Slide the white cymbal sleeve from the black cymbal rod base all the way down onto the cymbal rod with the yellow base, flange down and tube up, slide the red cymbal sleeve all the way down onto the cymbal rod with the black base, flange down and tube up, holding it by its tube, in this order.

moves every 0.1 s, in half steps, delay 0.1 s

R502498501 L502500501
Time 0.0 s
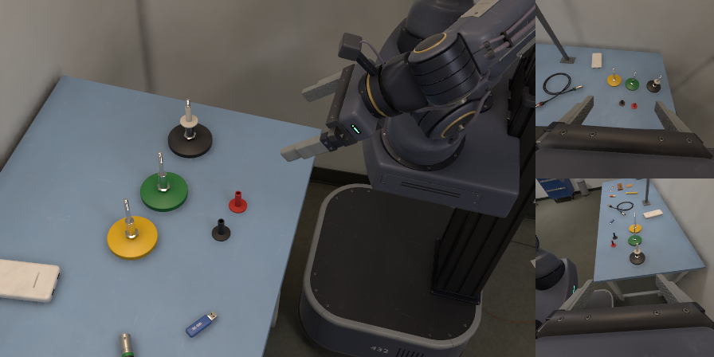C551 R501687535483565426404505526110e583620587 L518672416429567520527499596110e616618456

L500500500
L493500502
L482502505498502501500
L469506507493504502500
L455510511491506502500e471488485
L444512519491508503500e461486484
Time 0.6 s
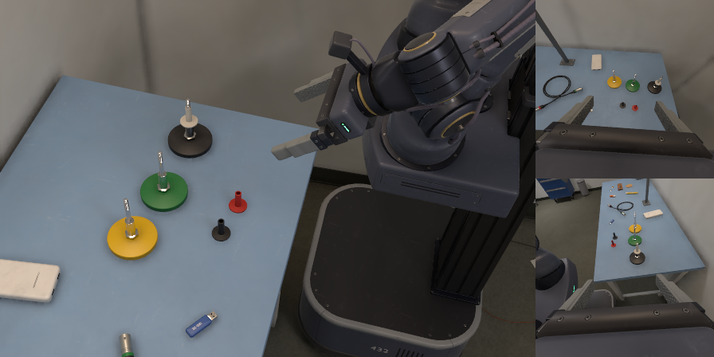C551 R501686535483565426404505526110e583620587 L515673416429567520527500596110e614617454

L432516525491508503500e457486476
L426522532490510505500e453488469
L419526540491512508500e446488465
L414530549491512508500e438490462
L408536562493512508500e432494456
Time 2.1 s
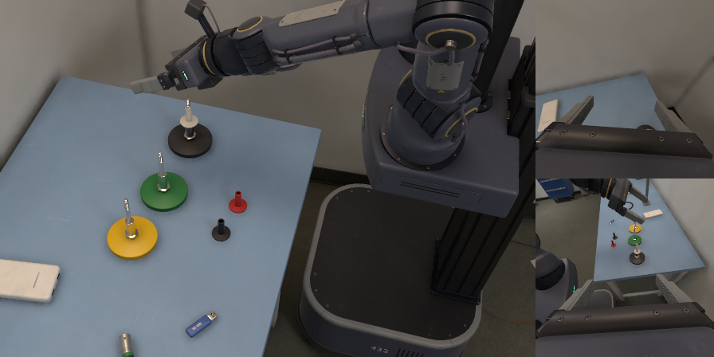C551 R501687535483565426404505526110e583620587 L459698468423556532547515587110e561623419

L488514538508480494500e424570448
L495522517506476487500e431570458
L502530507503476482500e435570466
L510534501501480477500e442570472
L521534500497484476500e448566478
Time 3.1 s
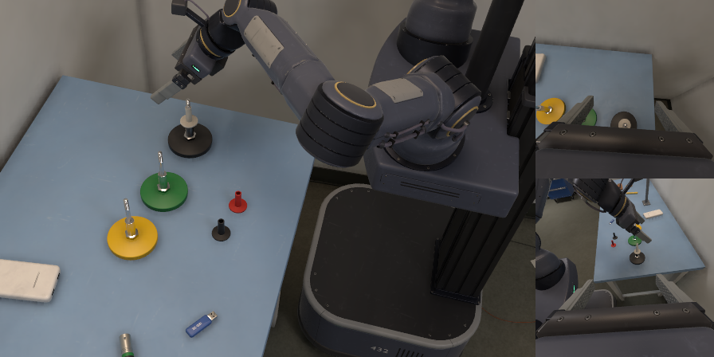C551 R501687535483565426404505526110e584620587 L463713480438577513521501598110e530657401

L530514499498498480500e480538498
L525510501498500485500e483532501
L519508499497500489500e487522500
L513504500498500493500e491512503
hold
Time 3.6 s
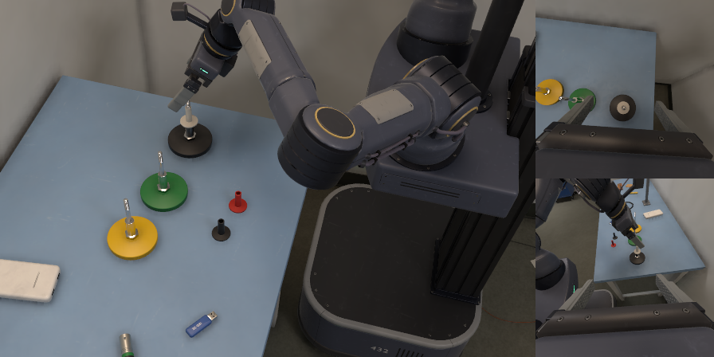C551 R501686535483565426404505526110e583620587 L470717480451586510520500598110e525666400

hold
hold
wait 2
L504498499
hold
hold
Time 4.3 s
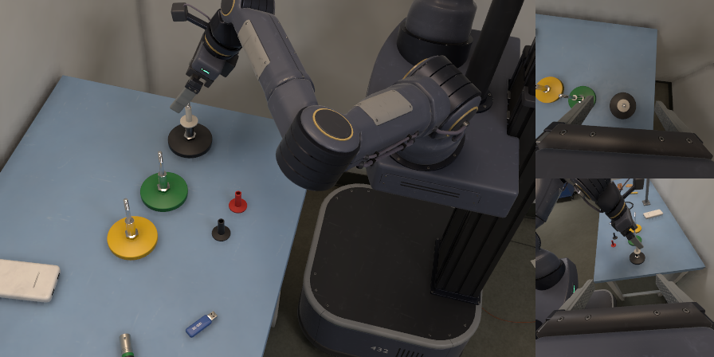C551 R501687535483565426404505526110e583620587 L470717480452587510520500598110e525667400

hold
L501514502500500500460
L501532502500500500460
L502548501500500500460
L502552501500500500460
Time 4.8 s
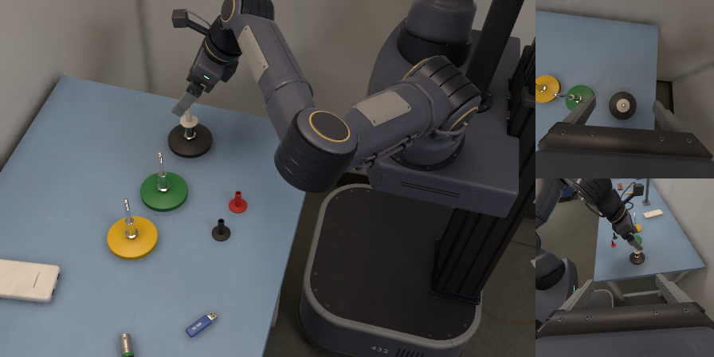C551 R501687535483565426404505526110e583620587 L470722480452587510520500598095e524668400

L504554501500500500460e488534498
L504552501500500500461e488536498
L502544499
L502532501
L502518501
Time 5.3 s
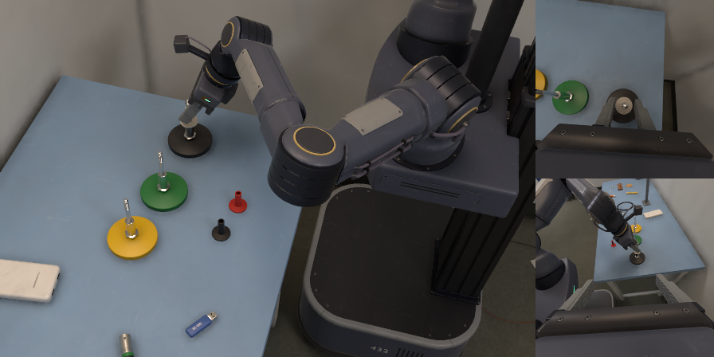C551 R501687535483565426404505526110e584620587 L471735480452587510520500598035e522675400

hold
hold
hold
L502498501500500500466
hold
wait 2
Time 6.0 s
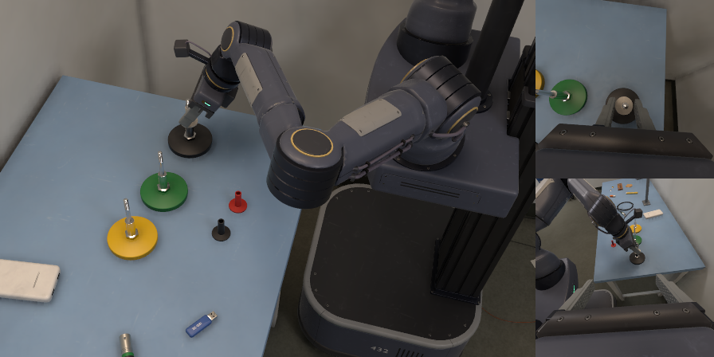C551 R501687535483565426404505526110e584620587 L471737480452587510520500598034e521677400

hold
hold
L502488501
L502470501
L504454501
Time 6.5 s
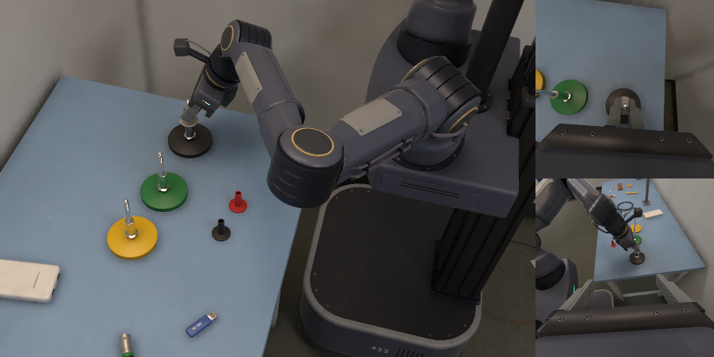C551 R501687535483565426404505526110e584620587 L470736480452587510520500598012e522676400

L504446501e508476500
L502442501e508476500
L502440501e510472501
L500438492e515470498
R502500501 L493434475500496500500e524470491
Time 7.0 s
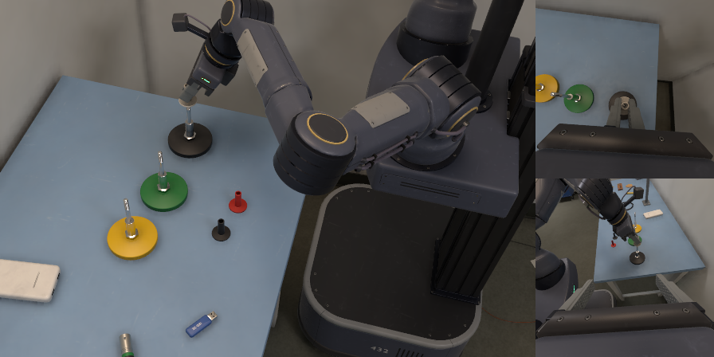C551 R501687535483565426404505526110e584620587 L471721480452587510520500598012e524669400

L483444447500490500500e534480479
L473472418500484500500e541494467
L466490400499482502500e545504461
L462498392499480502500e545508461
L464498393500480500500e538510470
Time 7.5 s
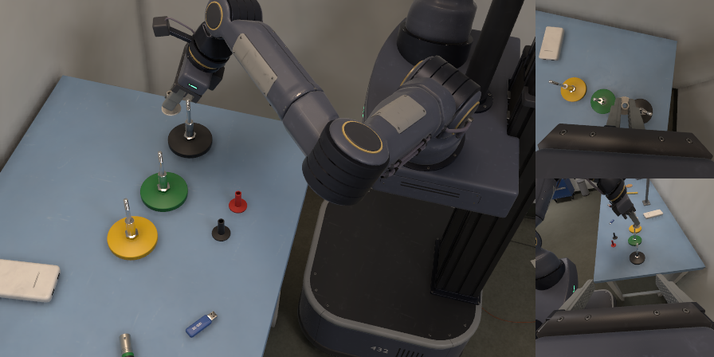C551 R501687535483565426404505526110e583620587 L465712464451587505510500599012e534665394

L462498392500478500500e533510474
L463498395499480502500e527510479
L466498393498480501500e524510482
L467504396498480499500
L467510402500480500500
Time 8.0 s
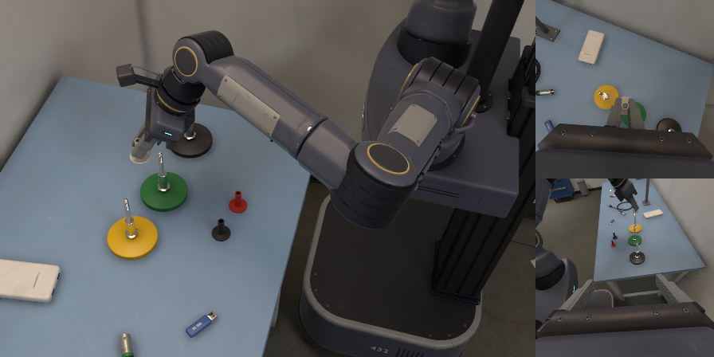C551 R501687535483565426404505526110e583620587 L454712432451587495490500599012e543668387

L476520428499486502500
L488530463
L497528489
L502514501500498500500
hold
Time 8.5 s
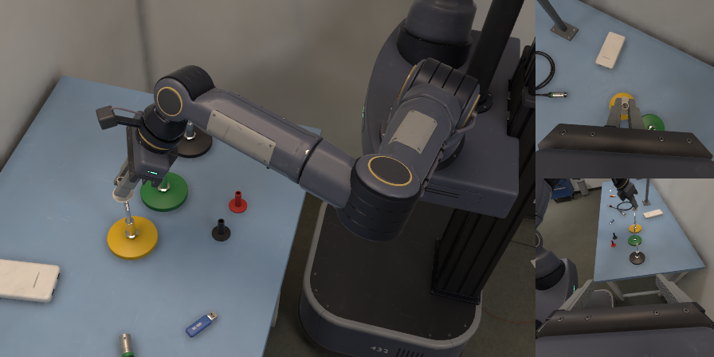C551 R501687535483565426404505526110e583620587 L449719419452587491482500598012e545671384

hold
L502498501
L502500501
L504508499
L504512499
L504512501
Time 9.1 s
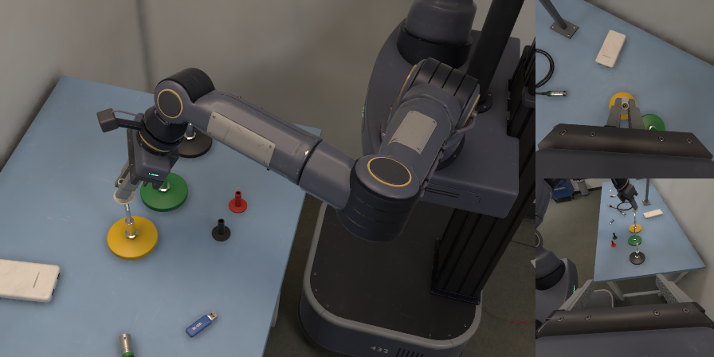C551 R501687535483565426404505526110e583620587 L449720419452587491481500598012e545672384

L501512502e497514497
L501512502
L502516501
L502524501
L502528501
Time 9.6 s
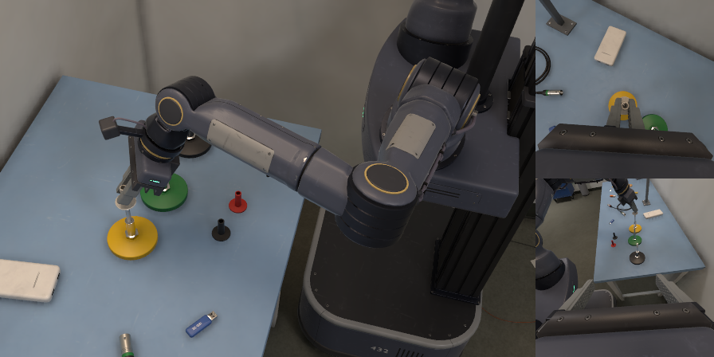C551 R501687535483565426404505526110e583620587 L449725419452587491481500598012e545674383

L502532501
L502536501
L502532501
L502530501
L502524501e497522497
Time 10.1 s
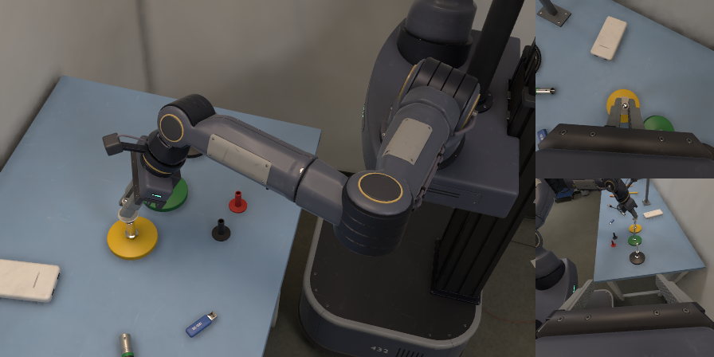C551 R501687535483565426404505526110e583620587 L450733419452587491481500598012e544678383

L502516501
L502508501
L502502501
hold
hold
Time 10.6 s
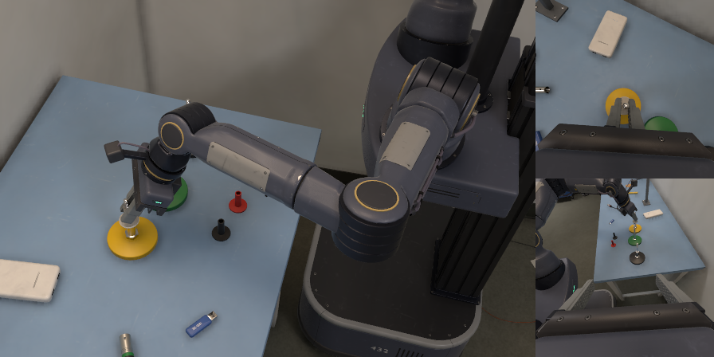C551 R501687535483565426404505526110e583620587 L450737419452587491481500598012e544682382

hold
L502498501500500500525
hold
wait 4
L502486501
L502468501
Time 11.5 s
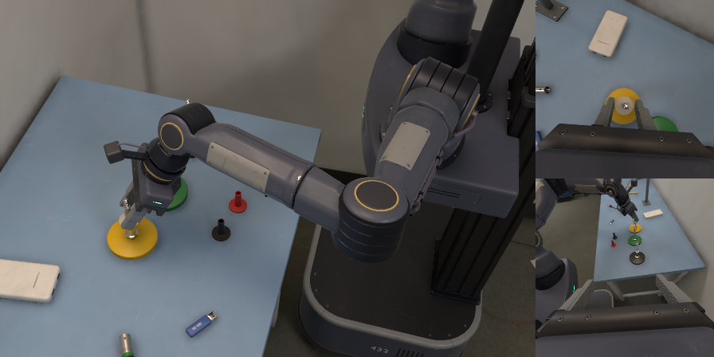C551 R501687535483565426404505526110e583620587 L449737419452587491481500598037e544682382

L504444501
L507424504
L524420511e516460503
L546428520
L570450530
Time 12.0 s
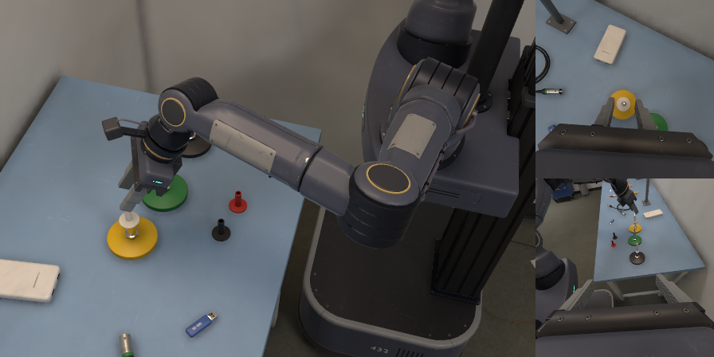C551 R501687535483565426404505526110e583620587 L451722420452587491481500598037e546673383

L588474539
L597492544501500498503e548474492
L599498545e546480493
L601504545499500496500e542482494
L598510542e537486496
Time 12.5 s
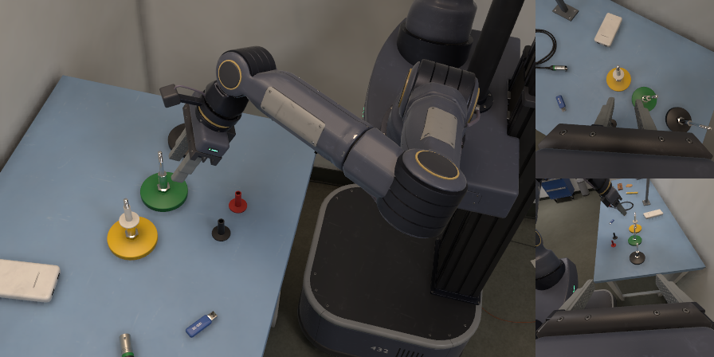C551 R501687535483565426404505526110e583620587 L474716430452587491481500598037e559664381

L592528541
L576550533
L553568525
L531580514e484532491
L517574507e478538491
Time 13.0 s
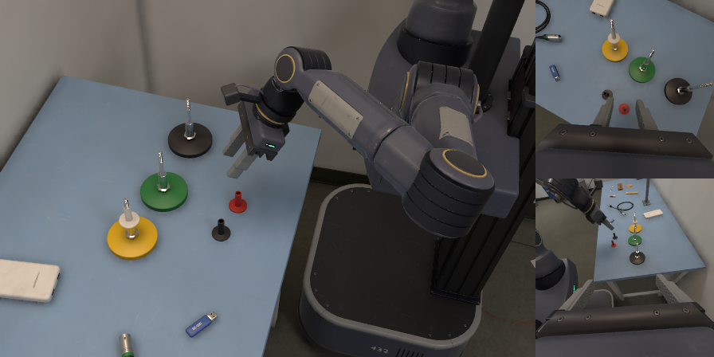C551 R501687535483565426404505526110e583620587 L493723439453588490481501598040e565663380

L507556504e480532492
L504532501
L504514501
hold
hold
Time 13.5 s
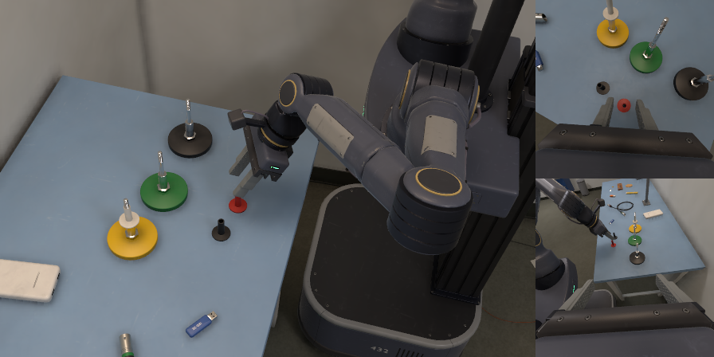C551 R501687535483565426404505526110e583620587 L496738440453588491481500598040e561670379

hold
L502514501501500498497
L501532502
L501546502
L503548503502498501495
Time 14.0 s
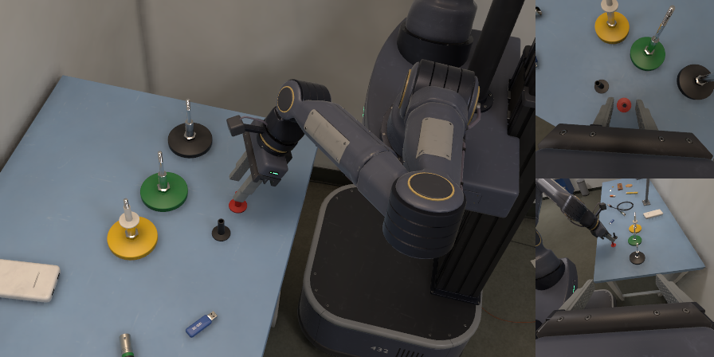C551 R501687535483565426404505526110e583620587 L496743440454589491481500598037e559672378

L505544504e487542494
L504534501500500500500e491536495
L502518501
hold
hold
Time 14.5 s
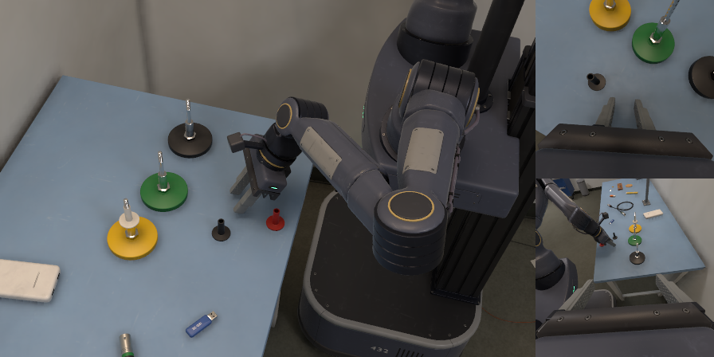C551 R501687535483565426404505526110e583620587 L496752440455589491481500598034e556681377

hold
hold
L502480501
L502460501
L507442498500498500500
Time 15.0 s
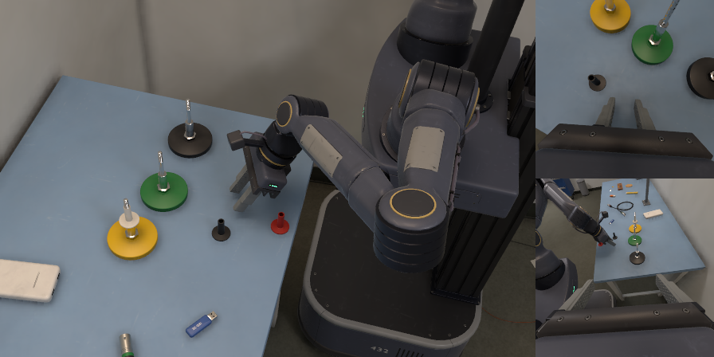C551 R501687535483565426404505526110e583620587 L496751440455589491481500598034e556680377

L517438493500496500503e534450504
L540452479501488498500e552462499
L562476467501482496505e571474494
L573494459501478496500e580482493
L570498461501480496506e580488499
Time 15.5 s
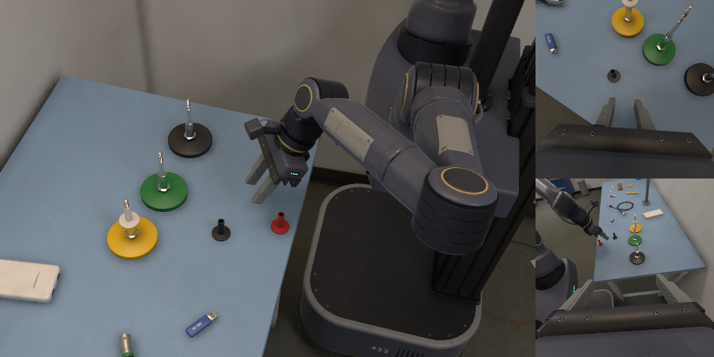C551 R501687535483565426403505526110e583620587 L506739435457589487471500596038e568668378

L555500471501484496500e565494499
L537500480499488498500
L520500489
hold
hold
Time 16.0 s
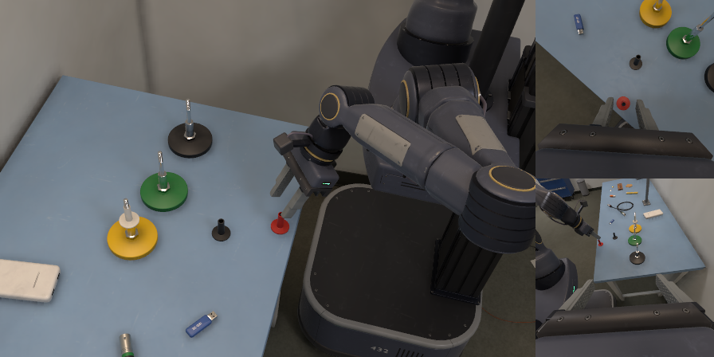C551 R501687535483565426404505526110e583620587 L516739429461590483460500592040e583666377

L502514501501500498496
L502532499502500499494
L502544501
L504548501
L504544501e480544490
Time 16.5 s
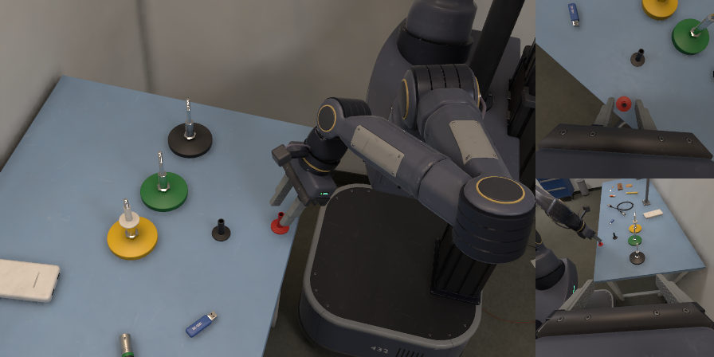C551 R501687535483565426404505526110e583620587 L516746429461591484460499592034e581670376

L502534501e483538493
L502516501e493520496
hold
hold
hold
L502498501500500500466
